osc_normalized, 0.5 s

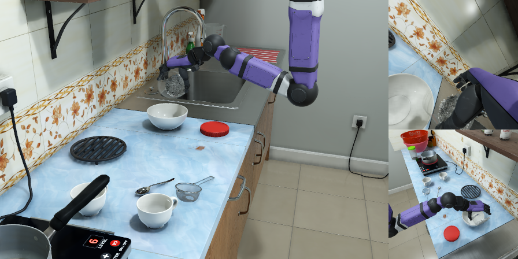R 422 -114 153, 25 -23 -94, 95 -13 28, 93, tips 15 -10 121, 21 101 120, 4 95 123, -12 94 120, -28 94 103. Base. Camera -40 1348 645, 23 -89 -40, -97 -26 2

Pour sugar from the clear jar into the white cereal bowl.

[0.050, 0.056, -0.068, -0.379, 0.102, 0.282, -0.68, 0.000, 0.000, 0.000, 0.000, 0.000, 0.000, 0.000, 0.000, 0.000, 0.000, 0.000, 0.000, 0.000, 0.000, 0.000, 0.000, -0.002, 0.000]
